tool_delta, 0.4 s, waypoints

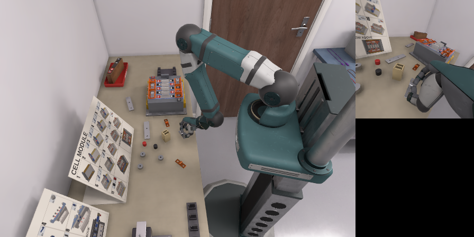R 17 881 693, -37 91 -18, -43 0 90, 0, tips 18 35 106, 19 56 108, 6 44 63. Base. Camera 936, -1 74 67, 100 1 0

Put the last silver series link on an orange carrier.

R475645417486502530499t501505498i501495498m500500500 B500500500
